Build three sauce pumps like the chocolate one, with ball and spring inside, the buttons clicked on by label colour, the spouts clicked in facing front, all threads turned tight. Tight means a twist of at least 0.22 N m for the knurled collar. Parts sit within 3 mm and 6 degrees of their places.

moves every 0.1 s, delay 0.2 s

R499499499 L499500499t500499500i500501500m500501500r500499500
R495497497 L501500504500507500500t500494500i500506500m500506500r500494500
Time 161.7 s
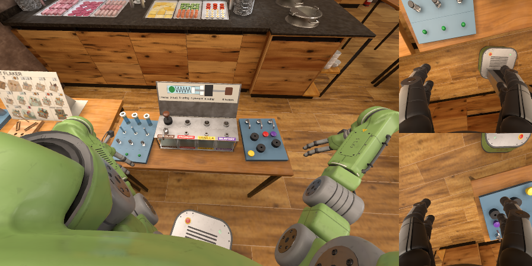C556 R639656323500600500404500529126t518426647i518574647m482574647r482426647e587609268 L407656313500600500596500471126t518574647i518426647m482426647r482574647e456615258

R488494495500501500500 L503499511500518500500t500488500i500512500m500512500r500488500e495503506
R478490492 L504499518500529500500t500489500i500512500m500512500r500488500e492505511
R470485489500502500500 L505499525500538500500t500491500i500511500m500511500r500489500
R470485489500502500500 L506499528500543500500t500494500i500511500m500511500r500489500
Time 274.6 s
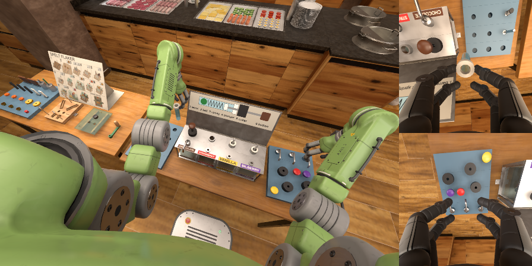C556 R623649316500600500405500532046t518469647i518531646m482531646r482469646e576611260 L479638384499600501411499545028t518521647i518477647m482482646r482518646e466599311

L556500473499495499500t500492498i500511497m500506498r500494498
L555501473499494499500t500491497i500513496m500506498r500494498
L552503475500495499500i500512496
L543504479500496500500t500494498i500510497m500500501r500501500
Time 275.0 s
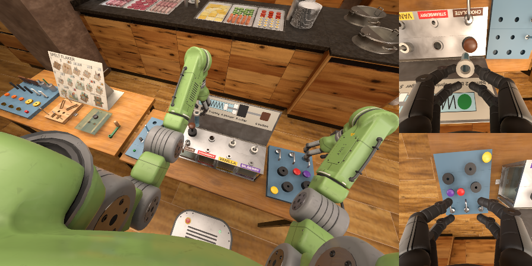C556 R623649316500600500405500532046t518469647i518531646m482531646r482469646e576611260 L504638373500600500407500537027t518521647i518478647m482488644r482513644e475602305

L531504484500497500500t500495499i500508498m500496502r500504502
L517504491500498499500t500496499i500506499m500495502r500506502
L507502495t500496499i500505499m500495501
Lt500497499m500496501r500504501
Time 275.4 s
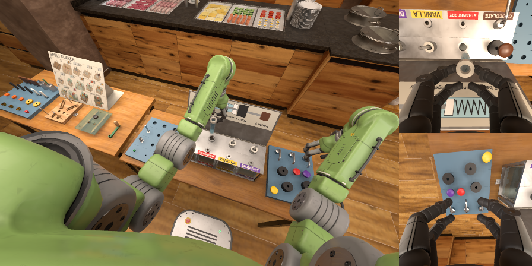C556 R623649317500600500405500532046t518469647i518531646m482531646r482469646e575611261 L519641366499600501405499533027t518521647i518477647m482486645r482515645e482604303

L499499499i500504499m500497501
Lm500498501r500503501
Lm500499500r500501500
Lt500496499i500506499m500501500r500499500
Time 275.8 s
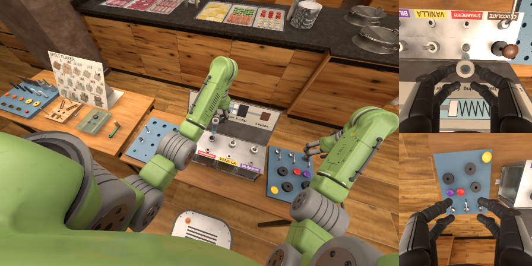C556 R623649316500600500405500532046t518469647i518531646m482531646r482469646e576611260 L520641365500600501405500533028t518521647i518477647m482482646r482519646e482605303

Li500506498m500501499
L498499500t500495498i500508498m500503499r500497499
L497500500i500507498m500501499r500499499
Lt500496499i500506499e498483498
Lt500494499i500508498m500501500r500499500e498483498
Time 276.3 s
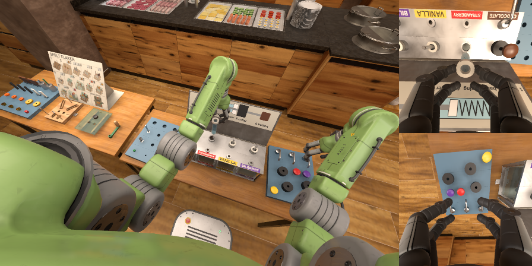C556 R623649316500600500405500532046t518469647i518531646m482531646r482469646e575611260 L520641366500600500405500533027t518521647i518477647m482484645r482517645e482605303

Lt500491497i500513496m500506498r500494498e498482498
Lt500490497i500514496m500507498r500493498e499482498
Lt500492497i500513496m500505499r500495499
hold
